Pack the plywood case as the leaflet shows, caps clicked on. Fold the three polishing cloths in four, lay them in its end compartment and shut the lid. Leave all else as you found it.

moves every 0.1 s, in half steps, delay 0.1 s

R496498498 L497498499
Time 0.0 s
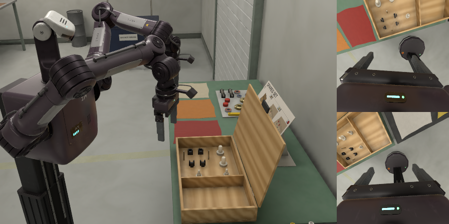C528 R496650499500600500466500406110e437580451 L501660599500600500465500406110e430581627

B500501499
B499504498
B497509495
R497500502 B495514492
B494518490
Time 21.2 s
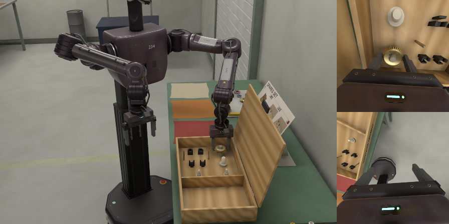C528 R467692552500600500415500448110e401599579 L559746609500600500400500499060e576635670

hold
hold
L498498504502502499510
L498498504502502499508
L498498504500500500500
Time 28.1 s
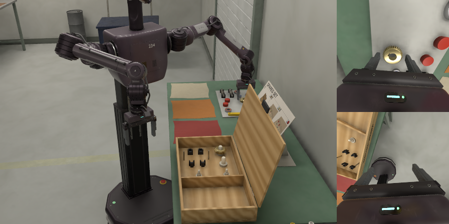C528 R467692552500600500415500447110e401599579 L618749754500600500400500499072e561628758

hold
hold
hold
L498498501499500498460
L498498501499500498460
L497498502500500500460
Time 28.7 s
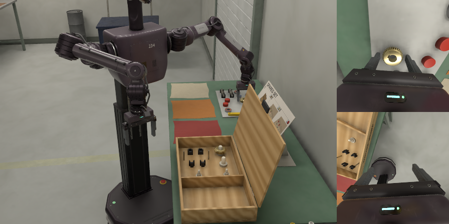C528 R467692552500600500415500448110e401599579 L618750753500600500400500499072e562629757

hold
L497498499
L497498499500500500460
L497498499500500500490
L497498499500500500490
L497498499500500500490
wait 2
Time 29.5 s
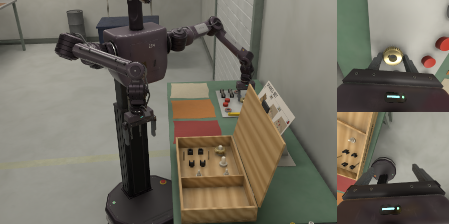C528 R467692552500600500415500447110e401599579 L618750754500600500400500499060e562629757

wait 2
L497484499
L498468501
L498448504
L496430500
L491416494e468482525
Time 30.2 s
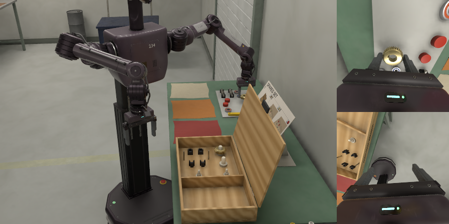C528 R468692552500600500415500448110e401599579 L618742754500600500400500499060e559627759

L488410484e467480523
L478420462
L465440441
L459464424
L455482417
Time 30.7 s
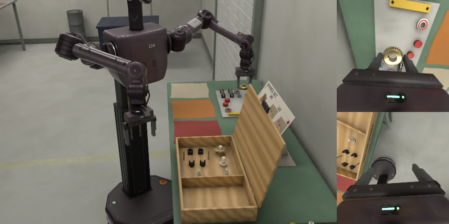C528 R467691552500600500415500448110e401599579 L612723743500600500400500499060e550620766

L452490417
L452492417e506512498
L452492417
L451492415
L451492415
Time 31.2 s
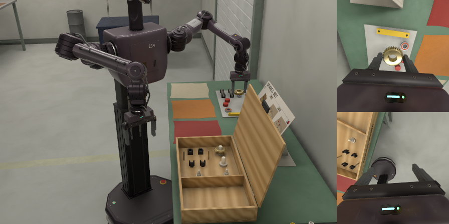C528 R467691552500600500415500447110e401599579 L600721720500600500400500499060e550622766

L452492417
L454492416
L451494415
L454494416
L452494417
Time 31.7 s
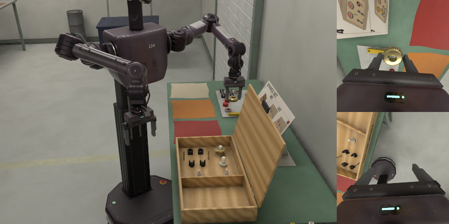C528 R467692552500600500415500447110e401599579 L587720695500600500400500499060e558625760

L454494416
L454494416
L455494415
L455496415
L454498413
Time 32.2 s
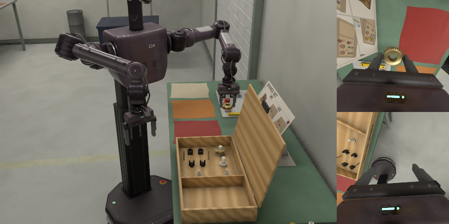C528 R467692552500600500415500447110e401599579 L575719671500600500400500499060e572631744

L455498415e542524405
L457498414
L462496413
L463500412498502501500e518504394
L468500409e511484391
